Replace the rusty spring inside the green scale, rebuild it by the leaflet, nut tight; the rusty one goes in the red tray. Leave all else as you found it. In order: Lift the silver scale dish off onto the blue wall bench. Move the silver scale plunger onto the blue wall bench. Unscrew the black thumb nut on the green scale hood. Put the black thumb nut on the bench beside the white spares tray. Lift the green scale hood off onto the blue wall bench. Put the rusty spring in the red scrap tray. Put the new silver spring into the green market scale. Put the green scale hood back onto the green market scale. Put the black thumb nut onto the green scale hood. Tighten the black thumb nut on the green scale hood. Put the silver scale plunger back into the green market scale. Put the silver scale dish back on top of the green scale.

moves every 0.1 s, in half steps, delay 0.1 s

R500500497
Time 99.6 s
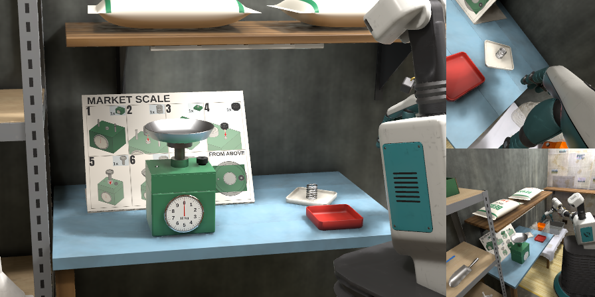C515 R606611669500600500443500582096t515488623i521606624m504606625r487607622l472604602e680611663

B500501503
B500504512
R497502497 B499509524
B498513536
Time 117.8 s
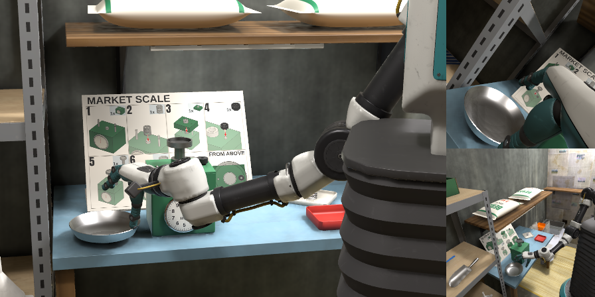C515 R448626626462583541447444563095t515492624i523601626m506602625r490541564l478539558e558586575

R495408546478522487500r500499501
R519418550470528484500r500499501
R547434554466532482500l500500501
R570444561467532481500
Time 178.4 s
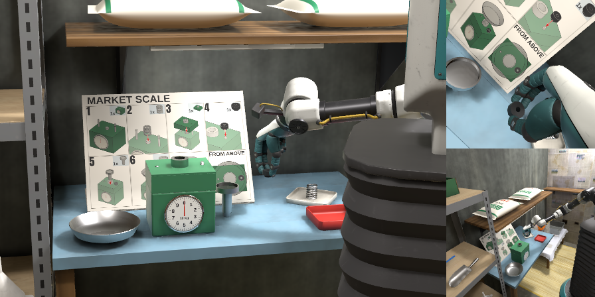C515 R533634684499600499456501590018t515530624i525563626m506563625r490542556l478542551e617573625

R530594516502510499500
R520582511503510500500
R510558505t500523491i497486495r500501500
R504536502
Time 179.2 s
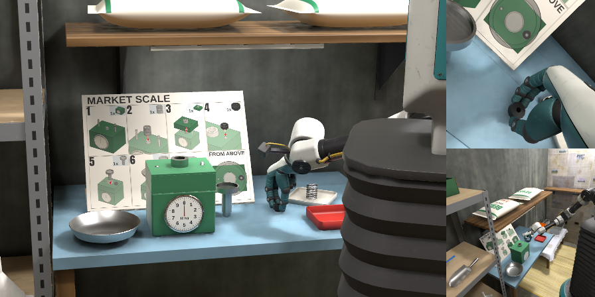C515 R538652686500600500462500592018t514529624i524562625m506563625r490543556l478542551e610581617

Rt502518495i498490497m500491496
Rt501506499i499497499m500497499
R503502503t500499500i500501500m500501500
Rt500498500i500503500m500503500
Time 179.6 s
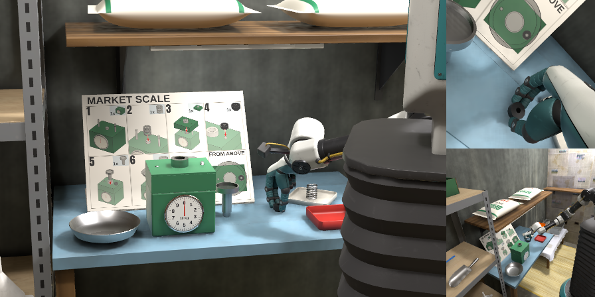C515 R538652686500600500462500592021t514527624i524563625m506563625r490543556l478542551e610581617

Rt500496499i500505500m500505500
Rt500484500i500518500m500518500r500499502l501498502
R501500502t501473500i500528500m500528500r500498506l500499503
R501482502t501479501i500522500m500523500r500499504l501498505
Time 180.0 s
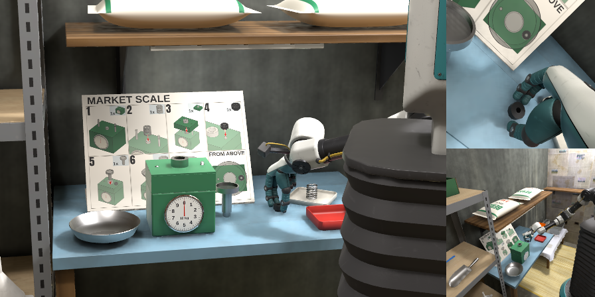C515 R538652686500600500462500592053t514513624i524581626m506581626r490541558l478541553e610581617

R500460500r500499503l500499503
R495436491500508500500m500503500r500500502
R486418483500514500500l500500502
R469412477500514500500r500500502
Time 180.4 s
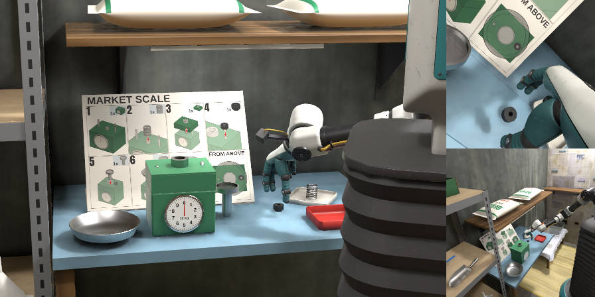C515 R536639684499600500466500594076t515501625i524592626m506593626r490541562l478540556e615577621

R454412471500510500500r500500502
R438420469499506498500r500500502l500500502
R430432465499506498500r500500502
R419442462500506500500r500500502l501500501
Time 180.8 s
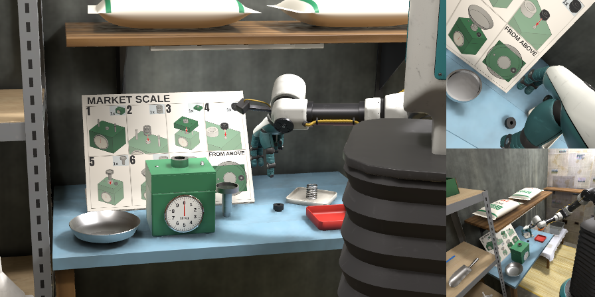C515 R524622677500600500472500596076t515501625i524592626m506593626r490541565l478540559e607579621

R416452459500506500500l501500501
R411460458500508500500
R409468460500510500500
R408472458500510500500
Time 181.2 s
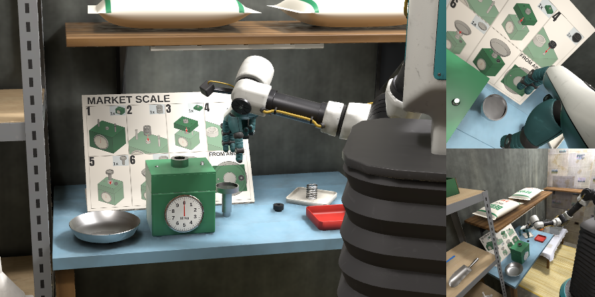C515 R505613668500600500478500598076t515501625i524592626m506593626r490541566l479540560e583584611

R409474457500510500500
R409478457500510500500
R415484460500510500500
R433492468500508500500
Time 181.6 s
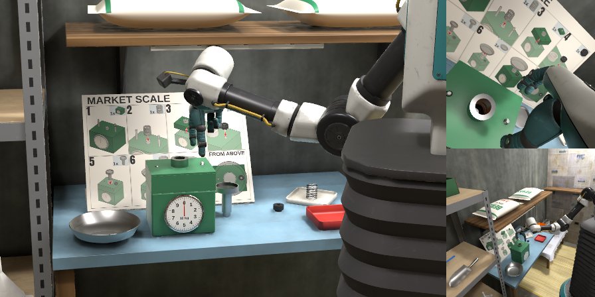C515 R485608659500600500485500599076t515501625i524592626m506593626r490541566l479540560e560581599

R455498478
R479502492498502501500
hold
R504504502
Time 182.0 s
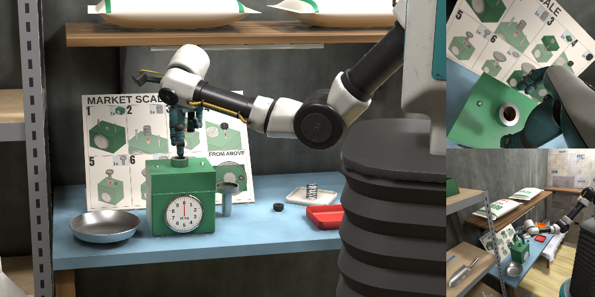C515 R478607656500600500487500599076t515501625i524592626m506593626r490541566l479540560e553578596

hold
hold
hold
R504518502t500510500i500489500m500488500
R506534500500498500500
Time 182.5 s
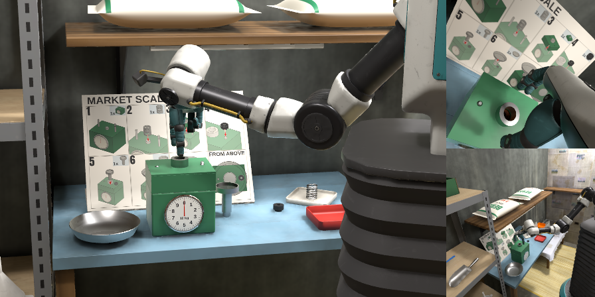C515 R478607656500600500487500599076t515501625i524592626m506592626r490541566l479540560e553578596

R506542500t500510500i500489500m500488500
R503534500t500509500i500488500m500488500
R503522500t500509500i500488500m500488500
R504510502t500509500i500487500m500487500
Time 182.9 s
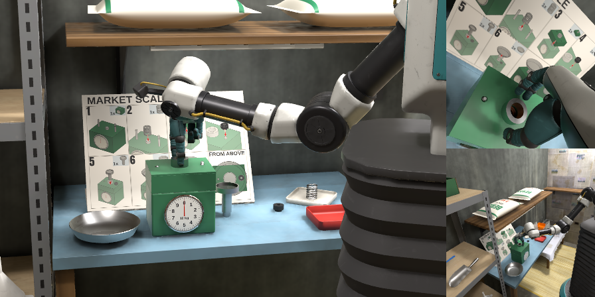C515 R478615656500600500486500599046t515514625i524576626m506575626r490541566l479540560e554579595

Rt500510500i500494500m500494500
R504504502t500511499m500500499
Rt500508498i499495498m500495497r500500499l500500499
Rt501520494i498488496m499487495r500500497l500500498
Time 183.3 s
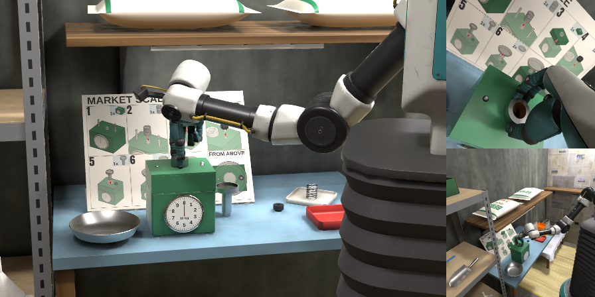C515 R478615656500600500486500599033t515522625i524569626m506570626r490541566l479540560e555579595

Rt502527491i497483495m499482494l501500497
Rt502523493i498485496m499485495r500500497
R504498502t502525492r500500497l501501498
R506480500t502529491i498484495m500485494l500500498
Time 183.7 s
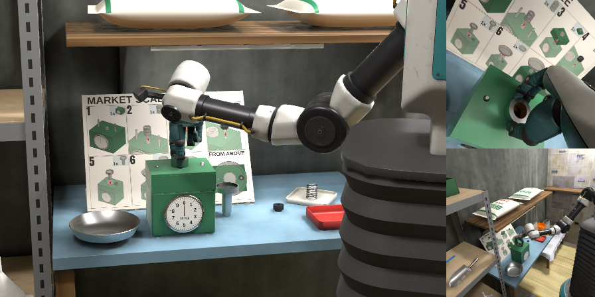C515 R478615656500600500486500599030t515522624i524567625m506568625r490541563l479540557e554579595

R504458502t503532489i497483494m500483493r500500497l500500498
R503440500l500500498
R504432502r500501497l500501498
R513444502l500501498
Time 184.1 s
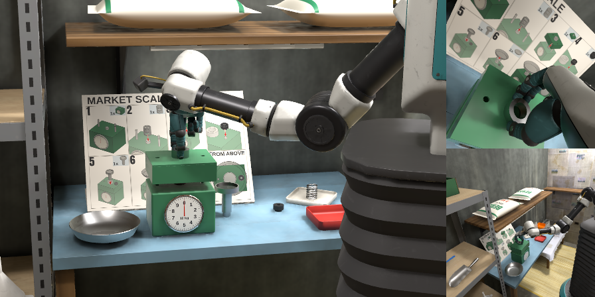C515 R479606655500600500486500599030t515522624i524566625m506568625r490541560l479540554e553578596

R528460502
R559470501r500501498l500501498
R588474500500498500500
R606482497
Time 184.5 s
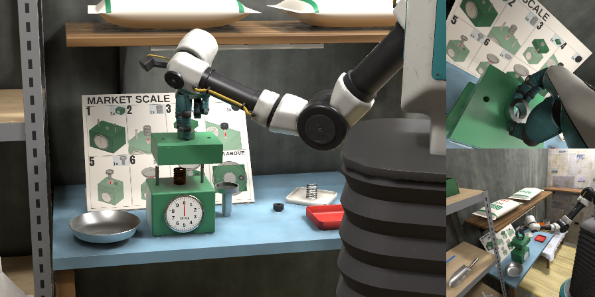C515 R486598655500600500486500599030t515522624i524566625m506568625r490542557l478541552e561582600

R614492496500498500500
R615508495500498500500
R611528493499496498500
R596556491499496498500
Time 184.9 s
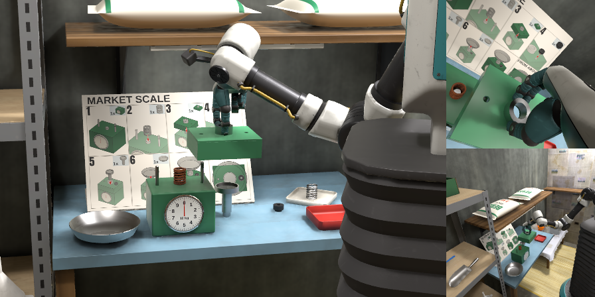C515 R509597654500600501484499599030t515522624i524566625m506568625r490542556l478542551e586587607

R577580491500494500500
R554600492498492501500
R536608495497492500500
R521610503499490498500
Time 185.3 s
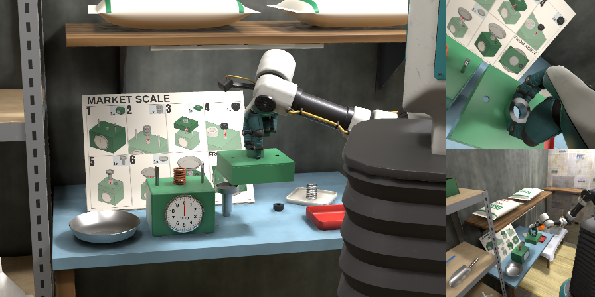C515 R523614651500600500479500598030t515522624i524566625m506568625r490542556l478542551e606589605

R511610509500488500500
R505598512501488502500
R502582511501490502500
R499556508
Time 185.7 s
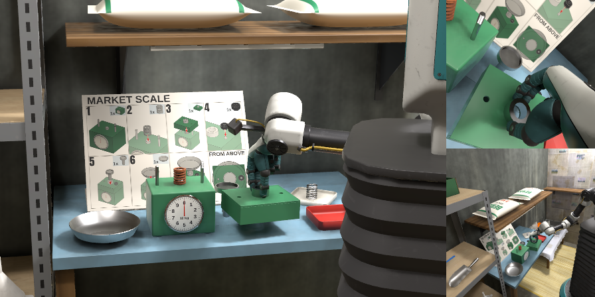C515 R524636653500600500471500596030t515522624i524566625m506568625r490542556l478542551e608591600

R501534504
R501516502
hold
hold
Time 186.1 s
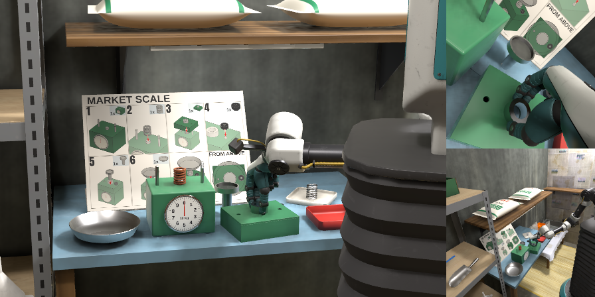C515 R524642653500600500470500595030t515523624i524566625m506568625r490542556l478542551e608592599

hold
Rt501517496i499492498m500491497
R503502503t500501500i500500501m500499500
Rt500498500i500502500m500502500
Rt500496500i500504500m500504500
R504502502t500492499i500511499m500510499r500499502l500499501
R504498502t500483500i500520500m500519500l500500503
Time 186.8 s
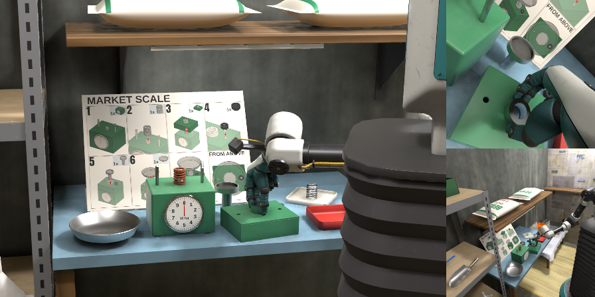C515 R524642654500600500470500595040t515517624i524572625m506573625r490542557l478542551e608592599

R504482502t500487500i500516500m500515500r500499506l500499503
R500464503t500493500r500499504l501497504
R491442508500504500500i500502500l501498505
R481430514500510500500t500501500r500500502
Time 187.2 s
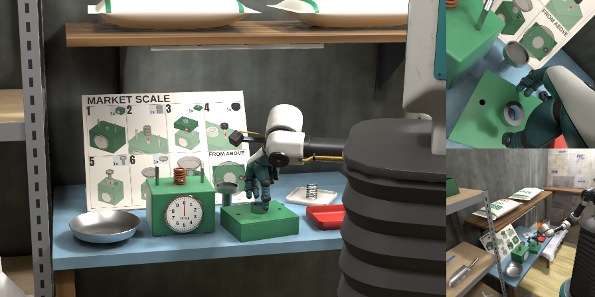C515 R523634654500600500471500596067t515505624i524587625m506588625r490540562l479539556e607591601

R459428523500512500500r500500502l500501503
R440434526500512500500r500500502l500500502
R421446519499510498500r500500502
R410460509500508500500r500500502
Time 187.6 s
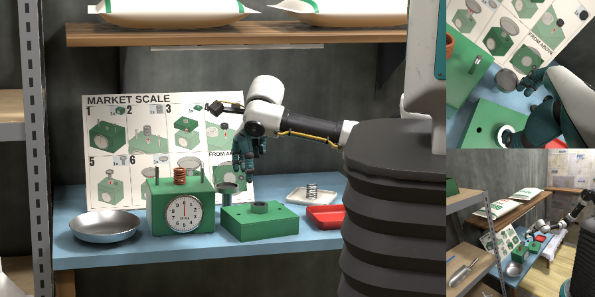C515 R511620658500600500479500598067t515506624i524588626m506588625r490540564l478539559e591589604

R404470499500506500500
R404478493500506500500
R406484492500506500500
R411490493501506502500
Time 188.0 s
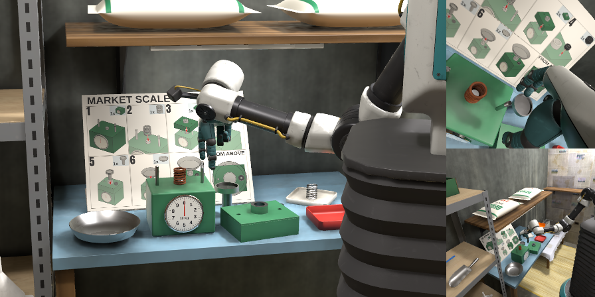C515 R490615657501600500484501599067t515506624i524588626m506588625r490540566l479539560e566585598

R431496494501504502500
R455502494
R479504497
hold
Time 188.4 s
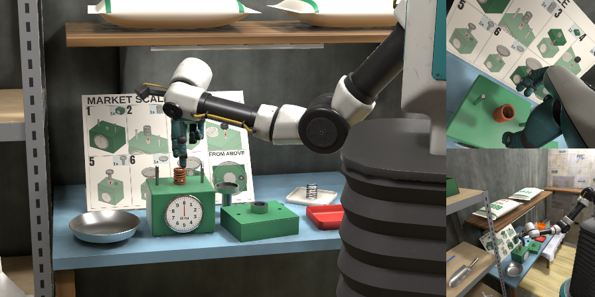C515 R478614656500600500486500599067t515506624i524588626m506588625r490540566l479539560e555579595

hold
R505502503498502501500
hold
hold
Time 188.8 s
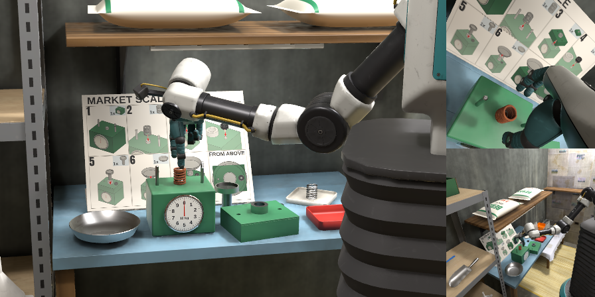C515 R479614656500600500487500599067t515506624i524588626m506588625r490540566l479539560e555579595

R504518502t500506500i500494500m500494500
R504534502t500512500i500488500m500488500
R504542502t500512500i500489500m500488500
R504534502t500511500i500488500m500488500
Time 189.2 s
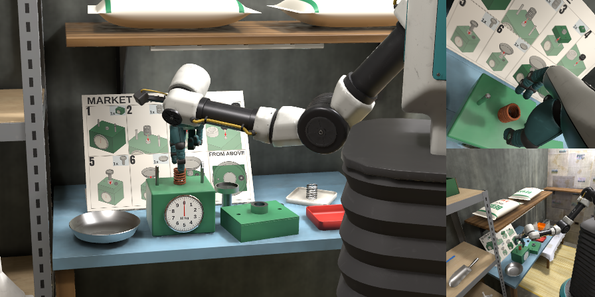C515 R479619656500600499487501599047t515516624i524578626m506577625r490540566l479539560e555580595

R504520502t500510500i500487500m500488500
R504510502t500509500i500487500m500488500
Rt500510500i500494500m500495500
Rt500505500i500495500m500495500
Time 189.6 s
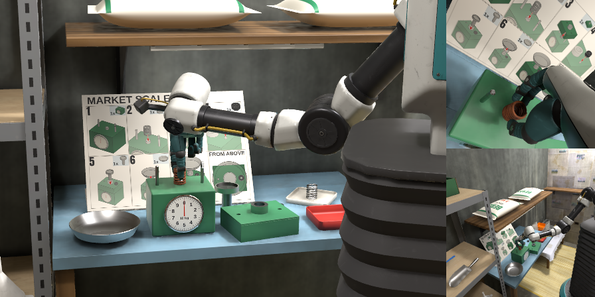C515 R479622656500600500487500599024t515526625i524564626m506565626r490540566l479539560e555580594

R503502500t501503499i499497499m500498499
Rt501510496i498492497m500493497r500500498l500500498
Rt502519494i498489496m500490495r500500497l501500497
Rt502520494
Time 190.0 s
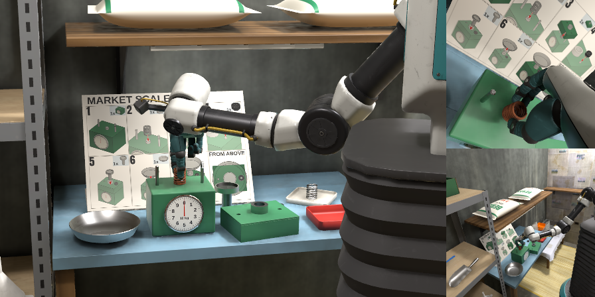C515 R479622656500600500487500599022t515527624i524563625m506564625r490540564l479539558e555580594

Rt502520494i498489497m499490496r500500497l501501497
Ri498489497r500500497
Rl500500498
R503500500r500500497l500500498
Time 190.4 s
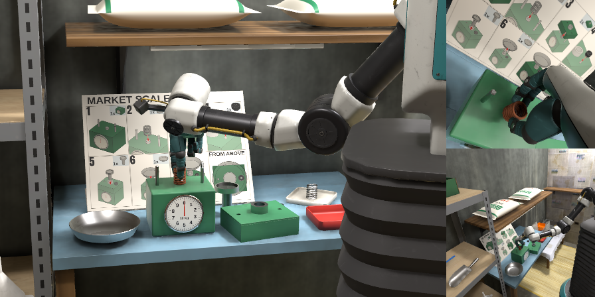C515 R478622656500600500487500599021t514527624i524563625m505563625r491540561l479540555e555580594

hold
Rm500491497r500501497l500501498
hold
hold
R504480502r499501499l500501498
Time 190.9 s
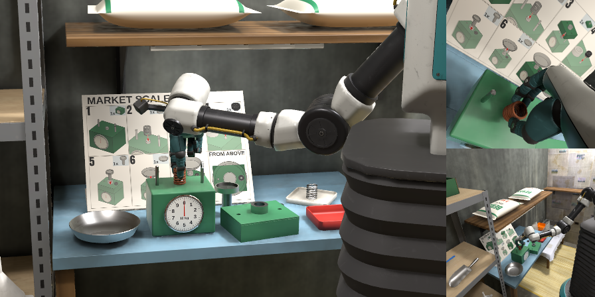C515 R478622656500600500487500599021t514528624i524563626m505563625r491541557l479540553e555580594

R506456500
R515432502500502500500
R528422505500506500500r500501499
R556432509500512500500
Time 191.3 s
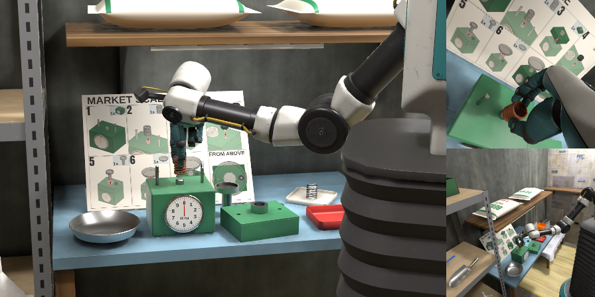C515 R480611656500600500488500599021t514528624i524563626m505563625r490542557l478541551e556580596

R584458511500516500500
R604488516499520498500
R611514517499522498500
R612530516499524498500
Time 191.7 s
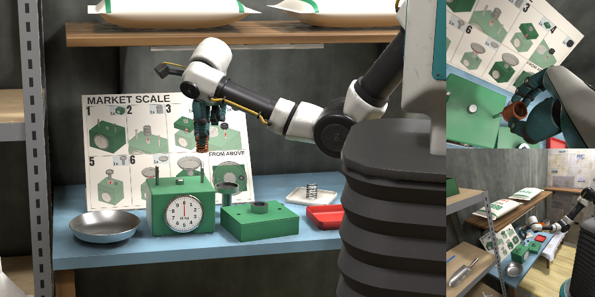C515 R497604658500600500499500600021t514528624i524563626m505563625r490542556l478541551e570585601

R612540516500524500500
R607546516500522500500
R604550516500522500500
R603550514500522500500
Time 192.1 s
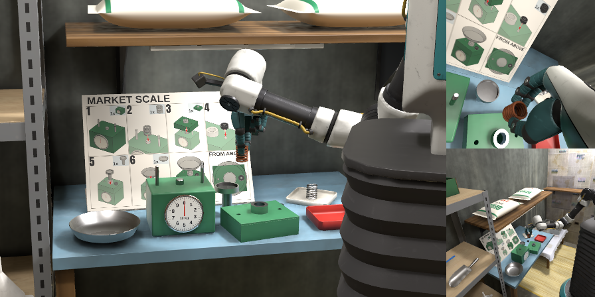C515 R519612661500600500516500599021t514528624i524563626m505563625r490542556l478541551e592588607

R605552514499524498500
R605552514499524498500
R604550516500522500500
R603550514500522500500
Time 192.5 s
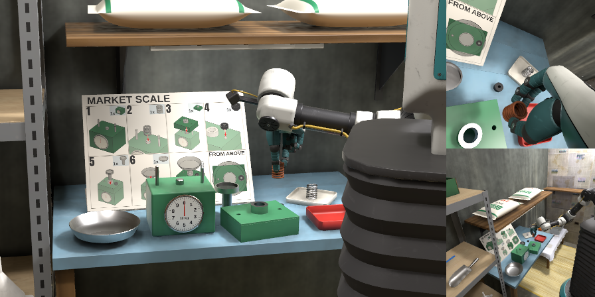C515 R540622663500600500532500595021t514528624i524563626m505563625r490542556l478541551e613583614

R603552514500524500500
R600552514500524500500
R594548514500520500500
R579542511499516498500
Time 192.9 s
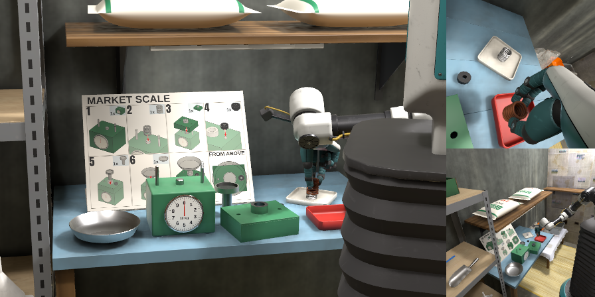C515 R561633666500600501548500588021t514528624i524563626m505563625r490542556l478541551e629574619

R555532508499512498500
R528518505500506500500
hold
hold
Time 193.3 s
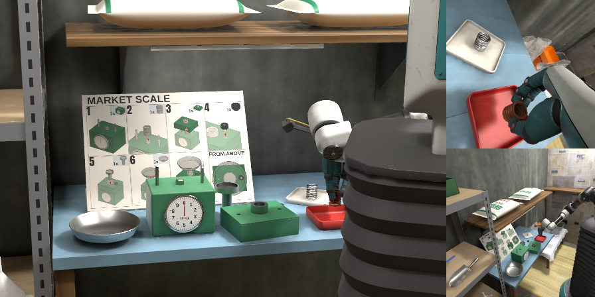C515 R570638667500600500554500584021t514528624i524563626m505563625r490542556l478541551e632571619

hold
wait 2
R503504503
hold
hold
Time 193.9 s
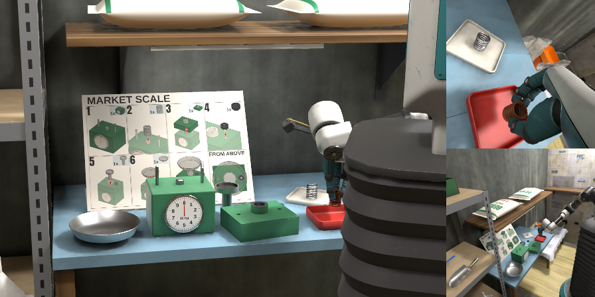C515 R570638667500600500554500584021t514528624i524563626m505563625r490543556l478541551e632572619

Ri498488496r500501500
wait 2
R501518502
R501532502
R501538502
R501536502
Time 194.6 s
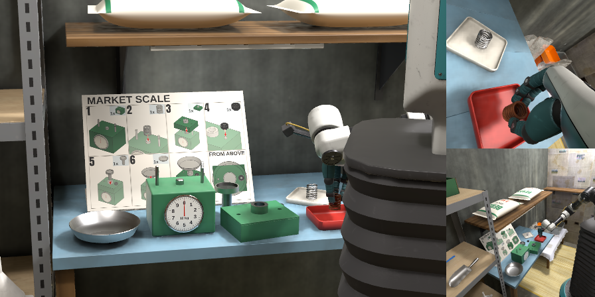C515 R570642667500600500554500584021t514528624i524563626m505563625r490543556l478541551e630576615

R504530502
R504520502
R504512502
hold
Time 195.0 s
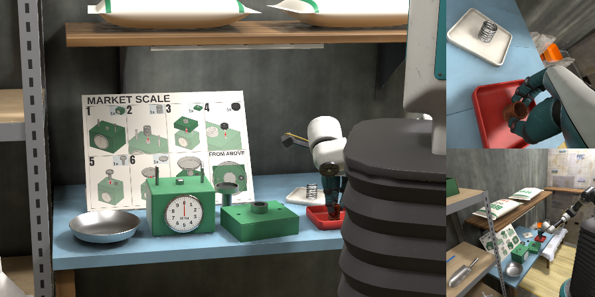C515 R570647667500600500554500584021t514528624i524563626m505563625r490543556l478541551e629579613

hold
R501502502
Rt502514496i498491497m500493497
Rt501505499i499497499m500498499
R503500503t500499500i500501500m500501500
Rt500497500i500503500m500503500
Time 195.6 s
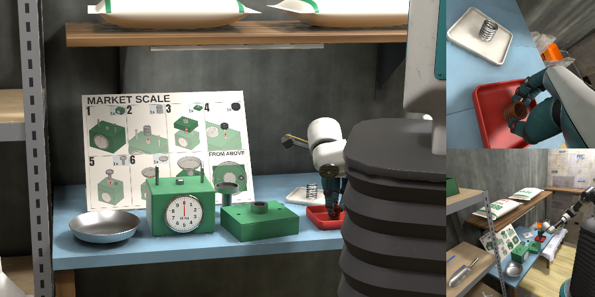C515 R570647667500600500554500584022t514526624i524563626m505564625r490543556l478541551e628579613

Rt500496500i500505500m500505500
Rt501483500i500520499m500518500r500498503l500500503
R503500500t501481500i500523500m500521500r500497504l500499503
R503484500t501486500i500517500m501516500r500498506l501498506
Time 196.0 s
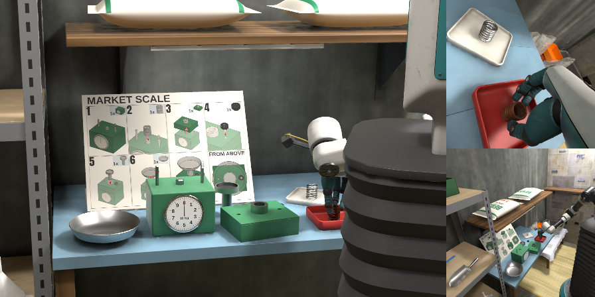C515 R570647667500600500554500584045t515516624i524576626m506576625r490542558l478541552e629579613

R503468503r500499503l500499504
R499462511500496500500i500501500r500500502l500500503
R497464524498490501500r500500502l500500502
R491464548497476500500
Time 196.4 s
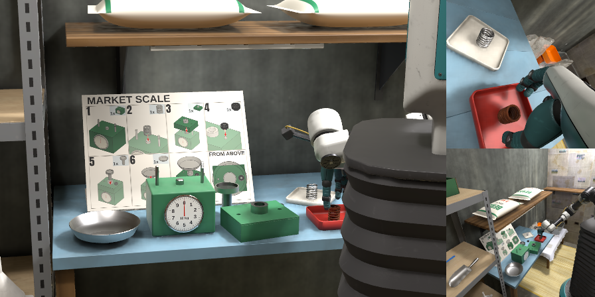C515 R569640668500600500552500585066t515506624i524588626m506587625r490540562l478540557e631572619

R485462571500464500500r500500502
R481460588500456500500r500500502l500500501
R481464594500454500500r500500502
R482478598500452500500
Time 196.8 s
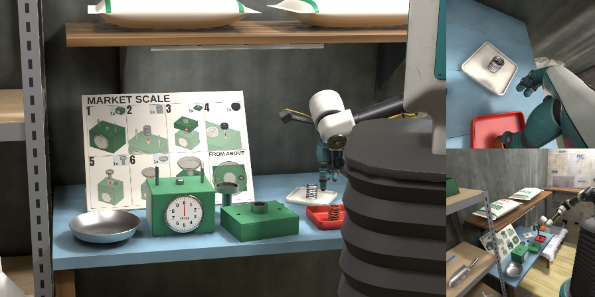C515 R565632683500600500527500596066t515506624i524588626m506587625r490540565l478540559e631555634

R483494600500452500500
R486520594498454501500l501499501
R490542580500456503500
R497552551501464502500
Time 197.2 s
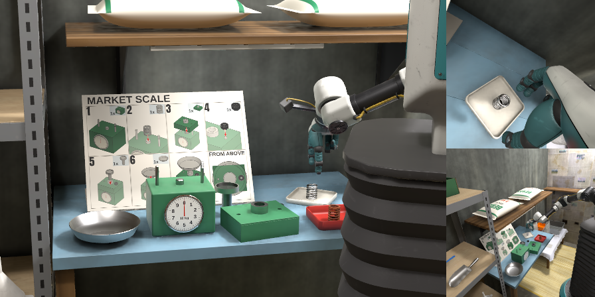C515 R562632703500600499494501600066t515506624i524588626m506587625r490540566l479539559e626557635

R500548527503476500500
R501532510501488502500
hold
hold
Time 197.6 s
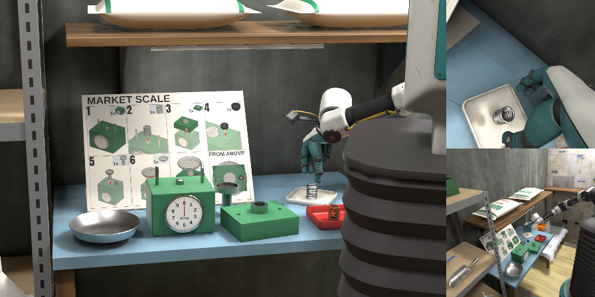C515 R561639708500600500478500598066t515506624i524588626m506587625r490540566l479539560e622563632

hold
hold
hold
R500506503
hold
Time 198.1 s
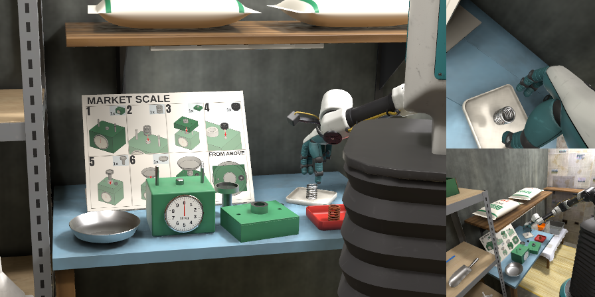C515 R561639708500600500478500598066t515506624i524588626m506587625r490540566l479539560e622564632

hold
R501504502
hold
R501508502t500507500i500495500m500494500
R502520499t500513500i500489500m500488500
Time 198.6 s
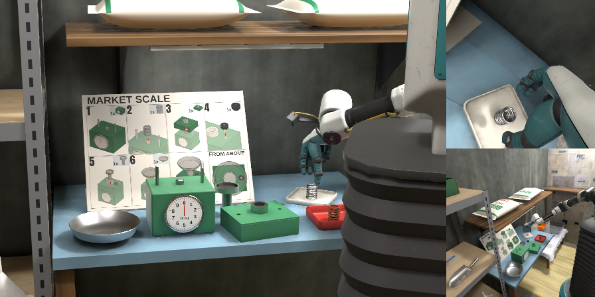C515 R561640708500600500479500598064t515507624i524587626m506586625r490540566l479539560e621564631

R500534494t500513500i500489500m500488500
R502540496t500511500i500488500m500488500
R500536500t500509500i500487500m500488500
R503524503t500509500i500487500m500488500
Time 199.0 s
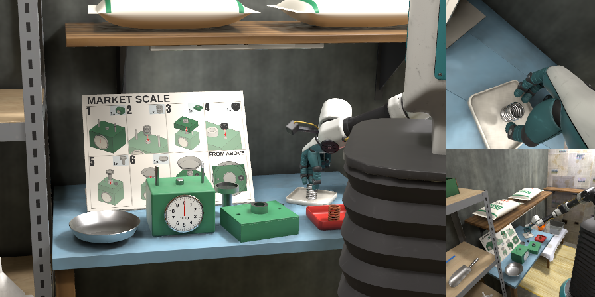C515 R561646707500600500479500598033t515522624i524571626m506570626r490540566l479539560e618570628

R503512503t500509500i500493500m500494500
Rt500502500i500498499m500499499
R501506502t500505498i499497498m500497498r500500499l500501499
Rt501513496i498492498m499492497r500500497l500500497
